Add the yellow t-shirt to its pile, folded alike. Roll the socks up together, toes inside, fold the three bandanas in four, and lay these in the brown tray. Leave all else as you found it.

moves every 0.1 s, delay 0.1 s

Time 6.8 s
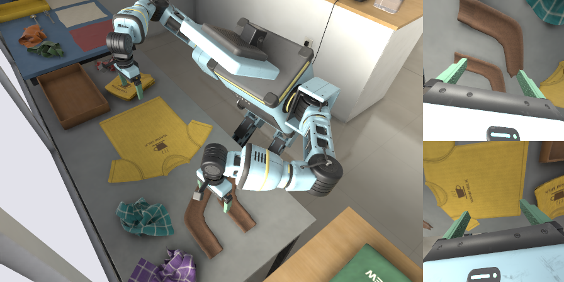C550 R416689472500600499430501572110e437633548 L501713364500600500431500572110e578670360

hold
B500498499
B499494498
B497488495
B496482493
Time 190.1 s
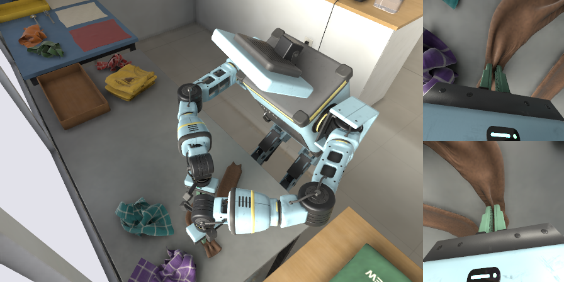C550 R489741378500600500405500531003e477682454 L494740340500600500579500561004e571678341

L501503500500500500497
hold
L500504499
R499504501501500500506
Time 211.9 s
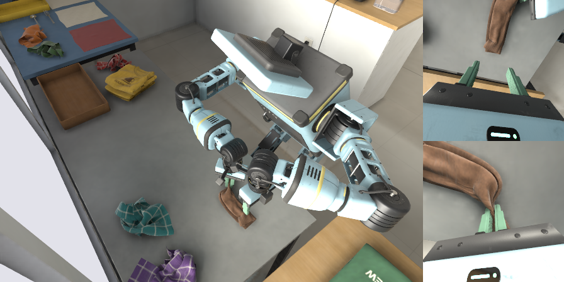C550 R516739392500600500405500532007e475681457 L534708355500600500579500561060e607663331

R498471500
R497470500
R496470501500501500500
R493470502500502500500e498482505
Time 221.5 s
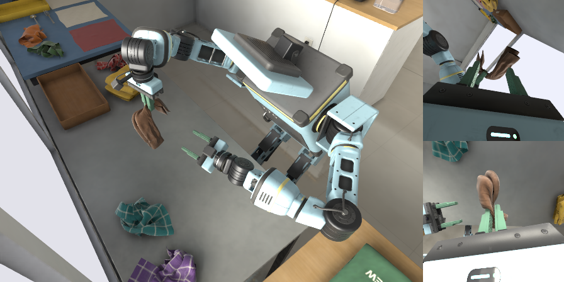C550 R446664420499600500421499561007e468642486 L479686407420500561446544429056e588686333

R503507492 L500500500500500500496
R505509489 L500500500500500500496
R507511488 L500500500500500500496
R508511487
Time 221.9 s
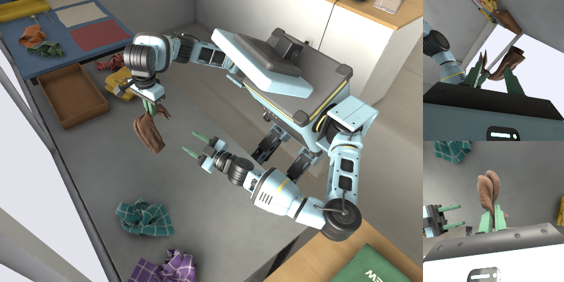C550 R448668416499600501421499561007e468644483 L479686407420500561446544429048e588686333

R509511486
R509510486
R510509487e503500492
R511508487
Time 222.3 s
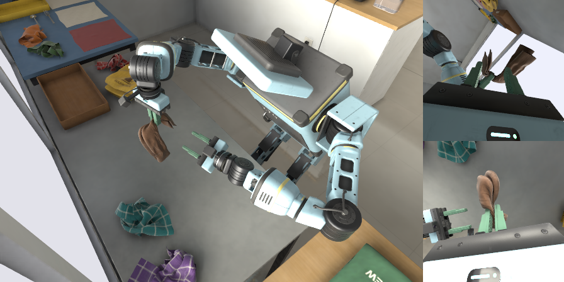C550 R451672410500600501421499561007e469646480 L479686407420500561446544429048e588686333

R511506488
R511506488
R512505487
R513505488
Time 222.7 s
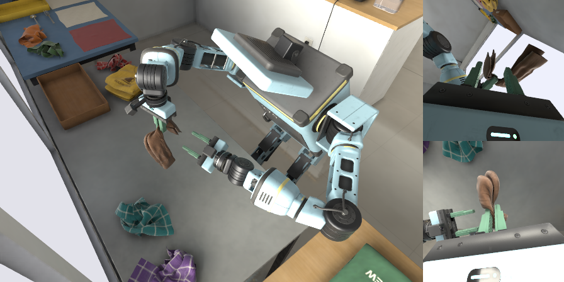C550 R457675405500600501421499561007e470646476 L479686407420500561446544429048e588686333

R514504489
R514504489
R515503489
R516503490
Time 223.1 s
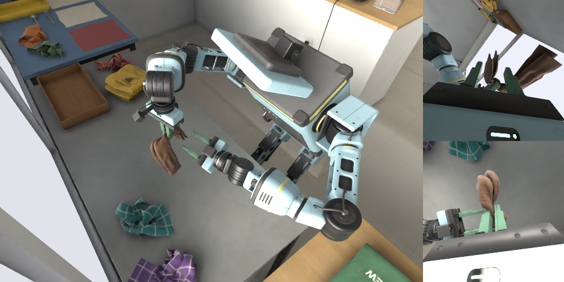C550 R463677400500600501421499561007e472647472 L479686407420500561446544429048e588686333

R516502491
R514501493
R511501494e505496497
R507501496e504496498
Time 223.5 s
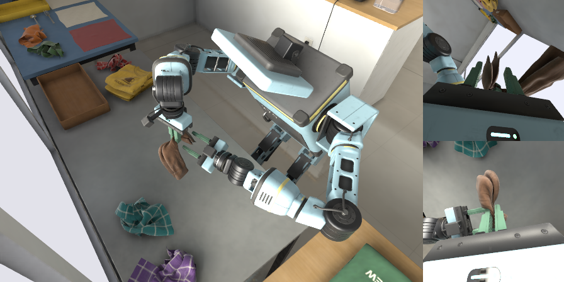C550 R469678396500600501421499561007e474647469 L479686407420500561446544429048e588686333

R505499498
R502499499
hold
hold
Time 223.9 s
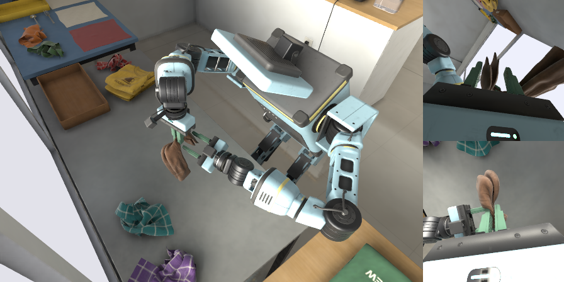C550 R471678396500600501421499561007e475646468 L479686407420500561446544429048e588686333

hold
hold
hold
hold
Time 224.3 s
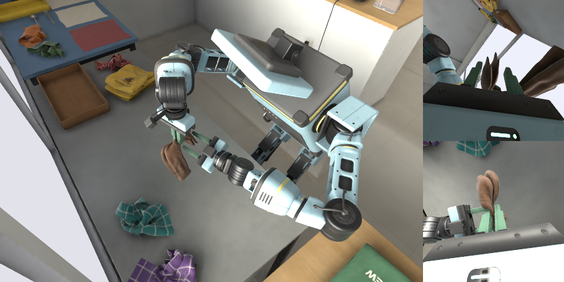C550 R471678396500600501421499561007e475646468 L479686407420500561446544429048e588686333

hold
hold
hold
hold
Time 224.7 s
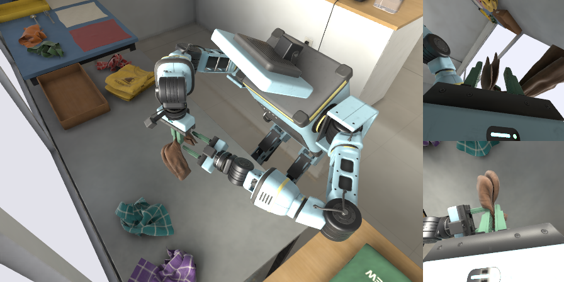C550 R471678396500600501421499561007e475646468 L479686407420500561446544429048e588686333

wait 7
L500500500500500500496
hold
L500500500500500500496
L500500500500500500496
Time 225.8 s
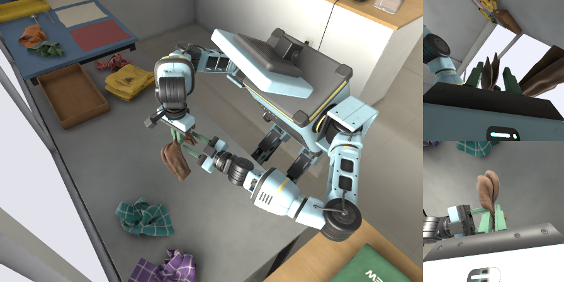C550 R471678396500600501421499561007e475646468 L479686407420500561446544429044e588686333

L500500500500500500496
hold
L500500500500500500496
hold
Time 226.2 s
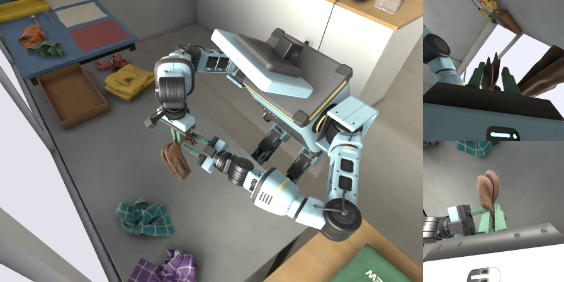C550 R471678396500600501421499561007e475646468 L479686407420500561446544429038e588686333

L500500500500500500496
hold
L500500500500500500496
hold
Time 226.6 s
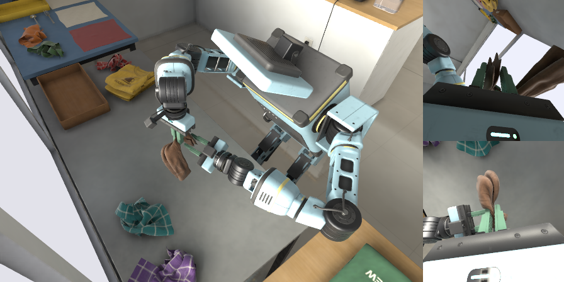C550 R471678396500600501421499561007e475646468 L479686407420500561446544429030e588686333

L500500500500500500496
hold
L500500500500500500496
hold
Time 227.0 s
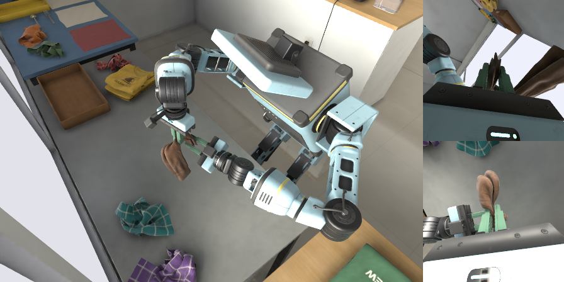C550 R471678396500600501421499561007e475646468 L479686407420500561446544429022e588686333

L500500500500500500496
hold
L500500500500500500496
hold
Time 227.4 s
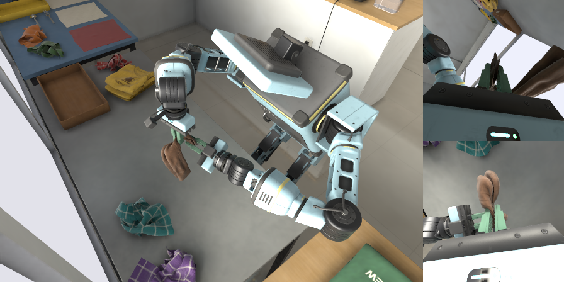C550 R471678396500600501421499561007e475646468 L479686407420500561446544429014e588686333

L500500500500500500497
hold
L500500500500500500497
hold
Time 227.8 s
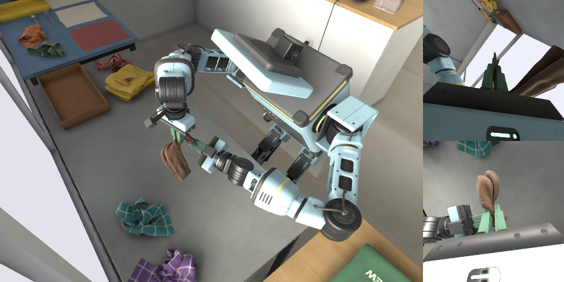C550 R471678396500600501421499561007e475646468 L479686407420500561446544429005e588686333

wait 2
R500501500
R500503499 L500500500500500500506
R499505499
R498507498
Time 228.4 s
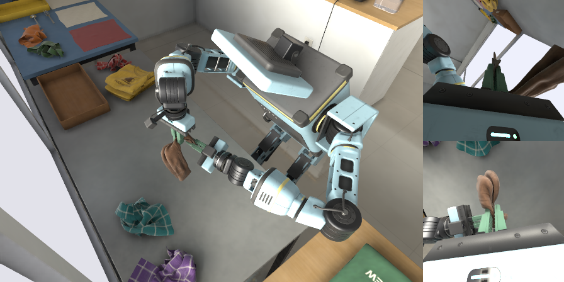C550 R471678395500600501421499561007e475647468 L479686407420500561446544429004e588686333

R497510498
R497512497
R497512497
R497512497
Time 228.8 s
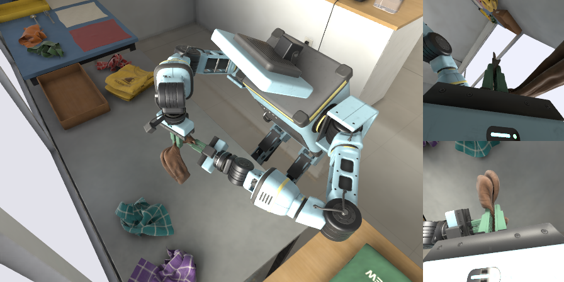C550 R470682395500600501421499561007e474649468 L479686407420500561446544429004e588686333

R497510497
R498508498
R499506498
R499504499
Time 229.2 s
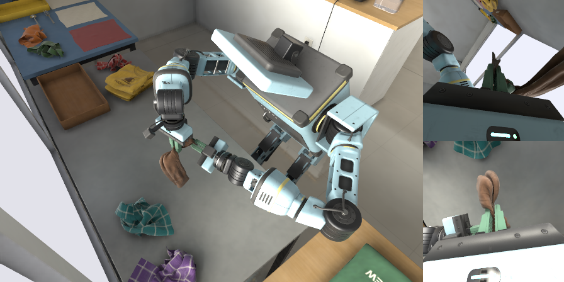C550 R469687393500600501421499561007e473651467 L479686407420500561446544429004e588686333

hold
hold
hold
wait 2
R499498500500500500538
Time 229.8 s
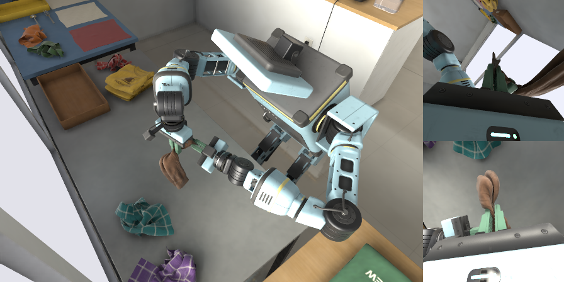C550 R469688393500600501421499561007e473652467 L479686407420500561446544429004e588686333

R499497500
R499494500
R500490500
R500486501
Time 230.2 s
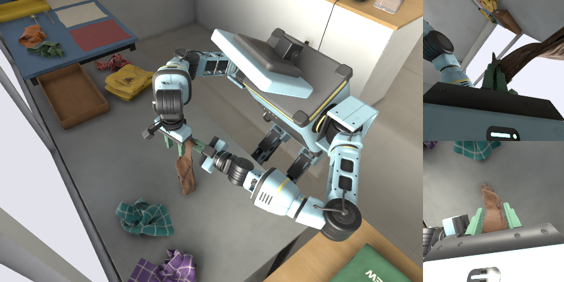C550 R468686393500600501421499561045e474651467 L479686407420500561446544429004e588686333

R500484502
R499482502
R499483502500500500539
R499485503
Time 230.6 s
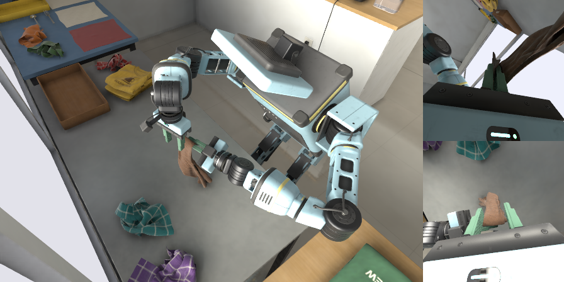C550 R468679394500600501421499561046e476648466 L479686407420500561446544429004e588686333

R499488504
R498490506
R497491507
R497492510e497493509
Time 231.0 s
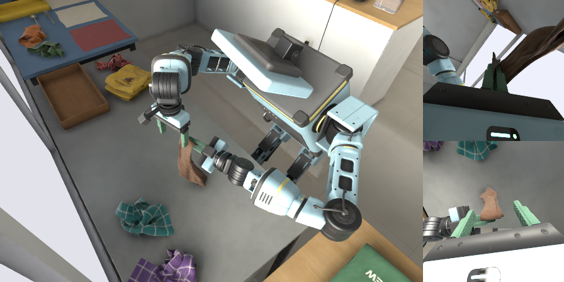C550 R467674396500600500421500561084e477646467 L479686407420500561446544429004e588686333

R496493512
R494493515
R494495516
R493495517
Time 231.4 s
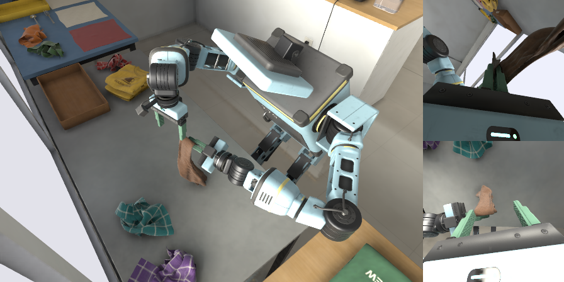C550 R465670401500600500421500561084e475644471 L479686407420500561446544429004e588686333

R493496518
R494498517
R495499514
R496500509
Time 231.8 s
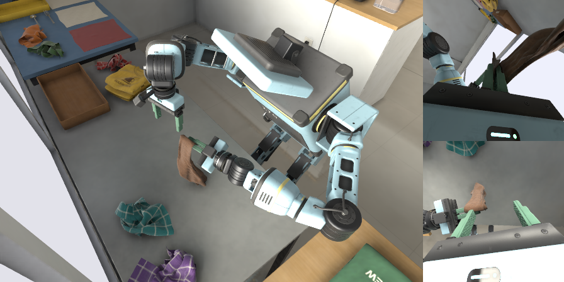C550 R462669409500600500421500561084e471644478 L479686407420500561446544429004e588686333

R498500505
R499500502
R500500501
hold
hold
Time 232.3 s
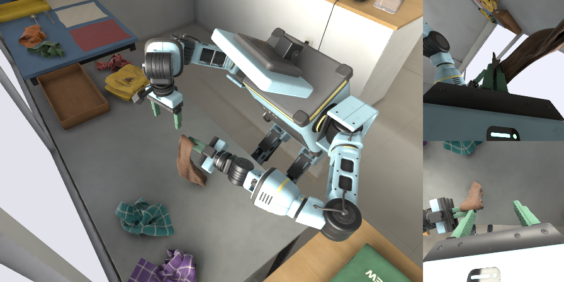C550 R461669411500600500421500561084e469644481 L479686407420500561446544429004e588686333

hold
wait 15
L500500500486500510500
L500500500472501521500
L500500500467501526500
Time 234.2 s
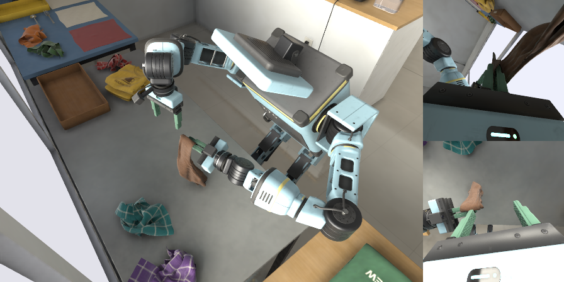C550 R461669411500600500421500561084e469644481 L479686407421500561442528424004e588685333

L500500500468500526500
L500500501468500526500
L500500500467500526500
L500500500467500525500
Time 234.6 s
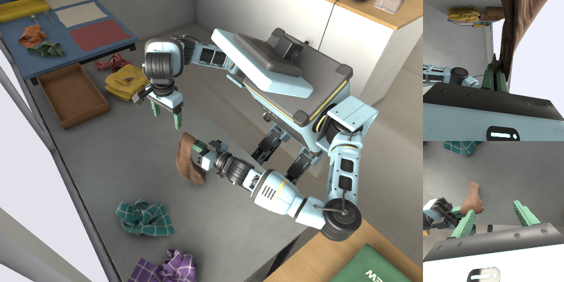C550 R461669411500600500421500561084e469644481 L479686407421500561443466425004e588686333

L500500500468500525500
L500500500468500526500
L500500500467501526500
L500500500467501525500e502516500
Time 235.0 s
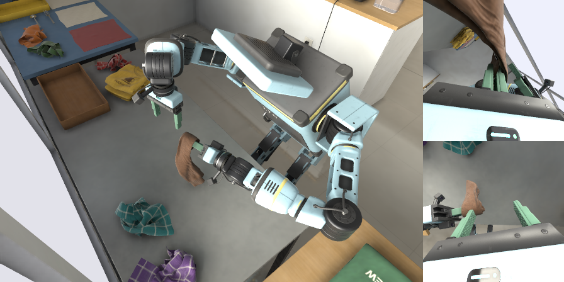C550 R461669411500600500421500561084e469644481 L479686407421500561466417455004e588685333

L500500500468500525500e501524502
L500500501468500526500e500529504
L500500500468500526500e500528505
L500501500467500526500
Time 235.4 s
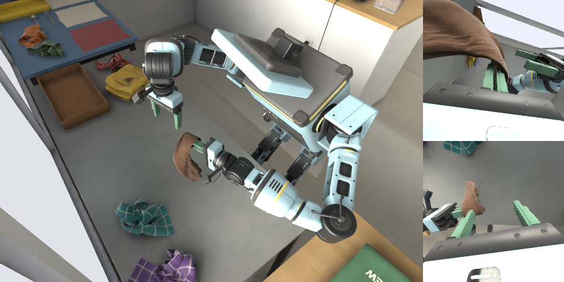C550 R461669411500600500421500561084e469644481 L479686408421500561502400502004e588695334

L500500500467500526500
L500499500467500526500
L500500500467500526500e500505501
L500501500467500525500
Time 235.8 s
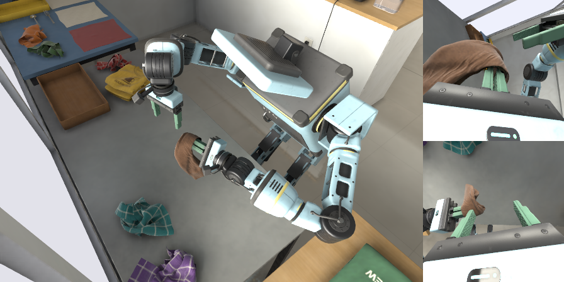C550 R461669411500600500421500561084e469644481 L479686407421500561537421549004e588697334

L500501500469500524500e500501500
L500499499481501515500
L500500499493500505500e500500500
L500500500499500501500
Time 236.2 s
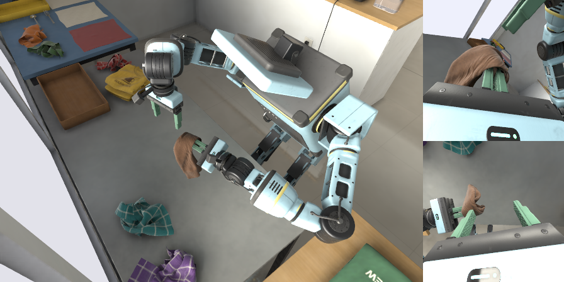C550 R461669411500600500421500561084e469644481 L479686407421500561555455571004e588698335

hold
hold
hold
hold
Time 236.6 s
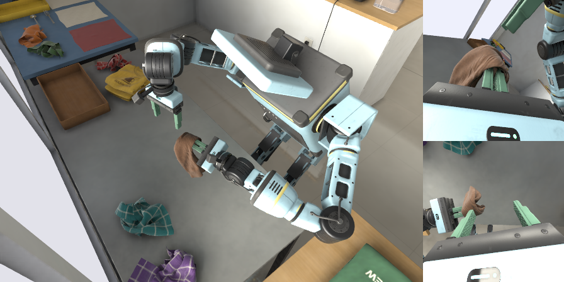C550 R461669411500600500421500561084e469644481 L479686407421500561555455571004e588698335

hold
hold
hold
hold
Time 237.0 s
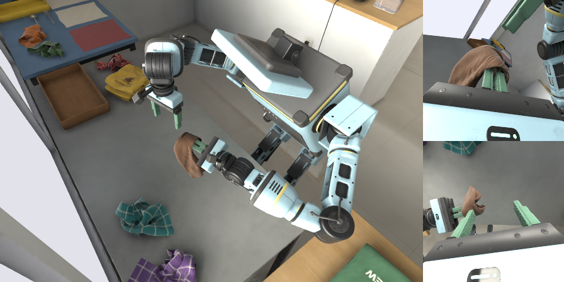C550 R461669411500600500421500561084e469644481 L479686407421500561555455571004e588698335

hold
hold
hold
hold
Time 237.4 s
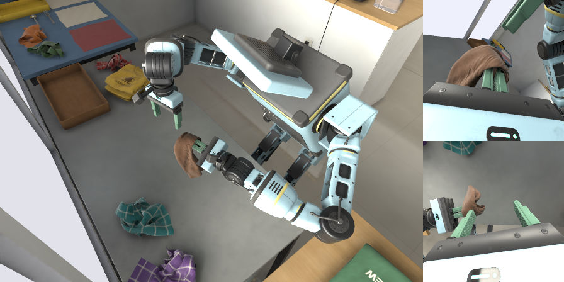C550 R461669411500600500421500561084e469644481 L479686408421500561555455571004e588698335

hold
hold
hold
hold
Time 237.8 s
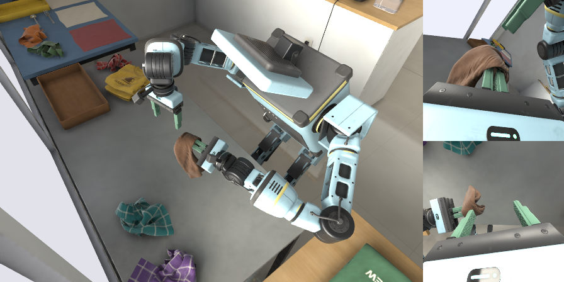C550 R461669411500600500421500561084e469644481 L479686408421500561555455571004e588698335

hold
hold
hold
hold
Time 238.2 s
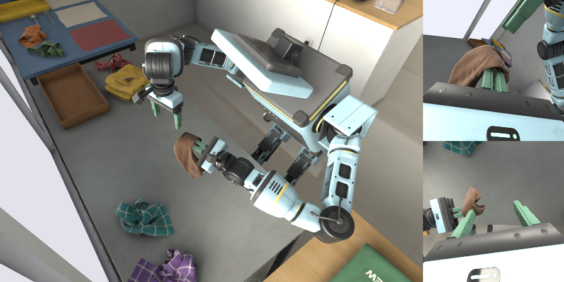C550 R461669411500600500421500561084e469644481 L479686408421500561555455571004e588698335

hold
hold
hold
hold
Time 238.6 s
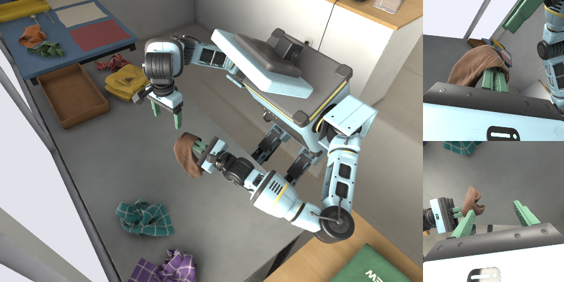C550 R461669411500600500421500561084e469644481 L479686407421500561555455571004e588698335

hold
hold
hold
hold
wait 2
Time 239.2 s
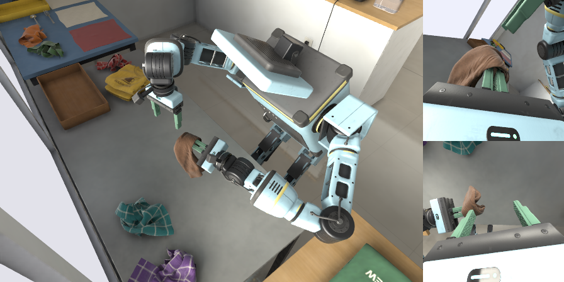C550 R461669411500600500421500561084e469644481 L479686407421500561555455571004e588698335

hold
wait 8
L500500500489500508500
L500500500479500516500
L500500500475500520500e501506501
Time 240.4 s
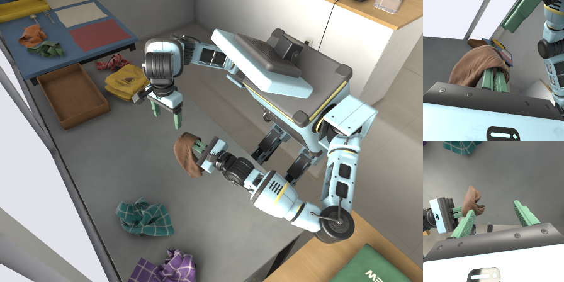C550 R461669411500600500421500561084e469644481 L479686408421500561557462573004e588698335

L500500500475500520500
L500500500475500519500
L500500500475500519500
L500500500475500520500
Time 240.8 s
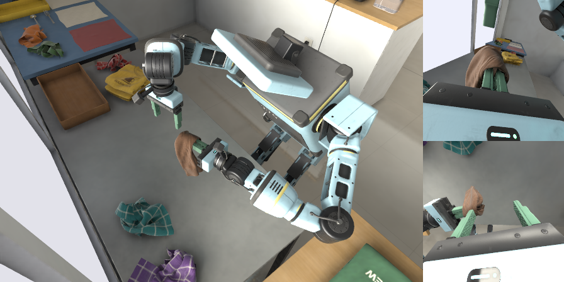C550 R461669411500600500421500561084e469644481 L479686408421500561561509579004e588698335

L500499499475501520500e500498500
L500500499475501519500e499506502
L500501500476500520500
L500500500476500520500
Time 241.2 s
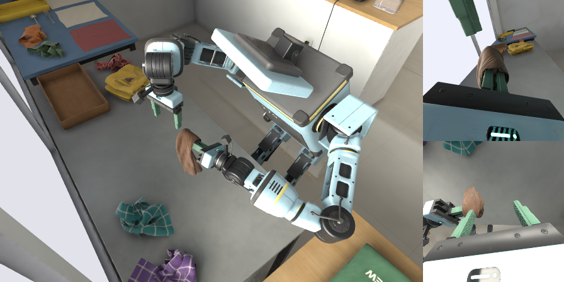C550 R461669411500600500421500561084e469644481 L479686407421501561552553567004e588698335

L500500500475500520500
L500500500475500520500
L500500500475500520500
L500499500475500519500e500504501
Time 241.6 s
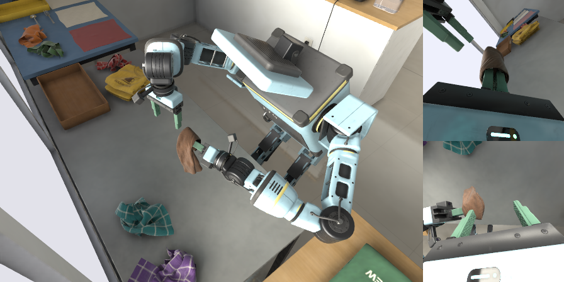C550 R461669411500600500421500561084e469644481 L479686407421500561531586540004e588698335

L500500500475500519500
L500500500475500520500
L500500500475500520500
L500500500475500519500
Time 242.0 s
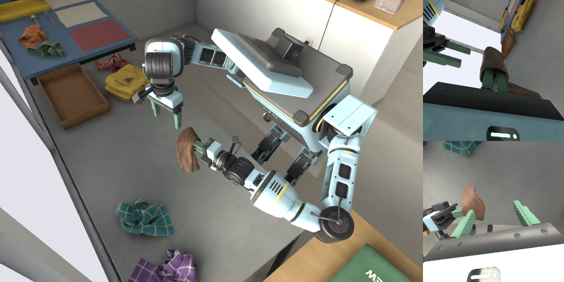C550 R461669411500600500421500561084e469644481 L479686407421500561503600504004e588699335

L500500500475500519500e500501500
L500500500475501520500e500506501
L500500500477501518500
L500500500486500512500
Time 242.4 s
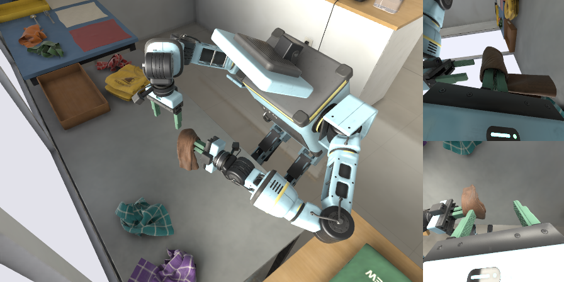C550 R461669411500600500421500561084e469644481 L479686408421500561475591467004e588699335

L500500500
L500500500499500501500
hold
hold
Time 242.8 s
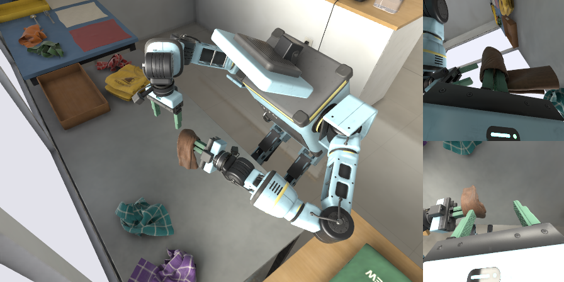C550 R461669411500600500421500561084e469644481 L479686407421500561466583456004e588699335

hold
hold
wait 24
L500500500490500508500
L500500500480500516500
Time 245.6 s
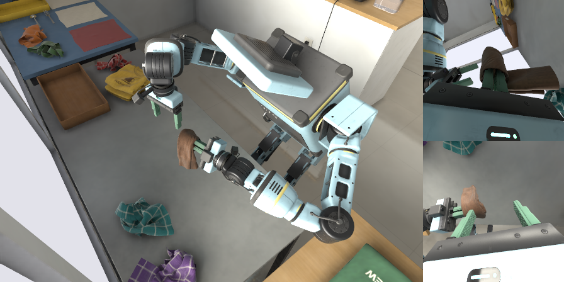C550 R461669411500600500421500561084e469644481 L479686407421500561466583456004e588699335

L500500500476500519500
L500500500475500519500
L500500500475500519500
L500500500476500519500
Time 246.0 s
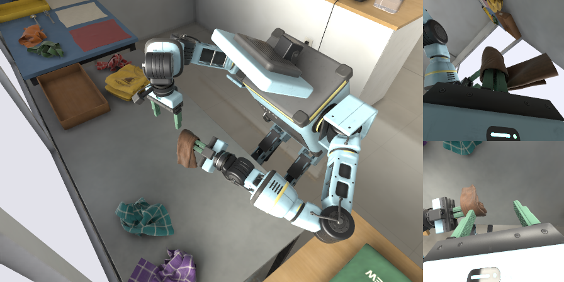C550 R461669411500600500421500561084e469644481 L479686407421500561448553433004e588698335

L500500500478500517500e501480496
L500499499480500516500e500464495
L500499499480500516500
L500500500478500517500
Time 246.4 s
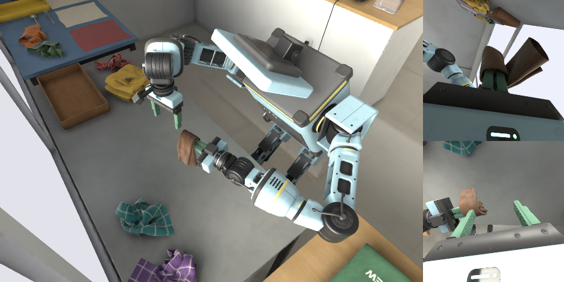C550 R461669411500600500421500561084e469644481 L479686407421500561440514421004e588689333

L500501500477500518500
L500499500476501519500
L500500500476500519500
L500500500476500519500
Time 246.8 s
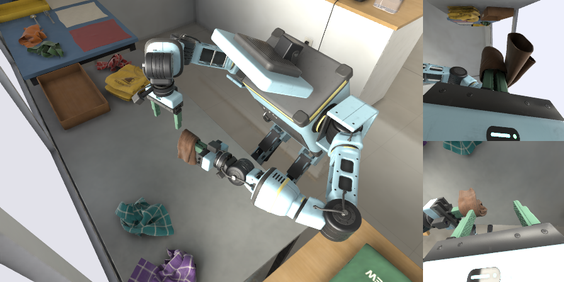C550 R461669411500600501421500561084e469644481 L479686407421500561442470424004e588685333

L500500500476500519500
L500499500476500519500
L500500500476500519500
L500500500476500519500
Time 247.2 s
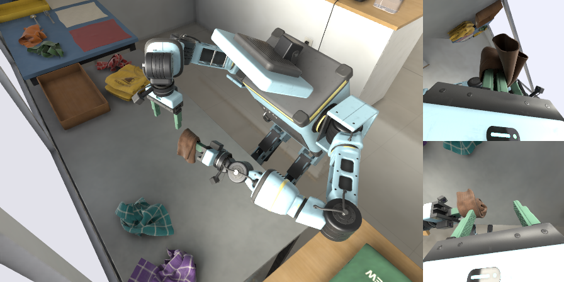C550 R461669411500600500421500561084e469644481 L479686407421500561456431443004e588686333

L500500500480500515500
L500500500490500508500
L500500500497500502500
hold
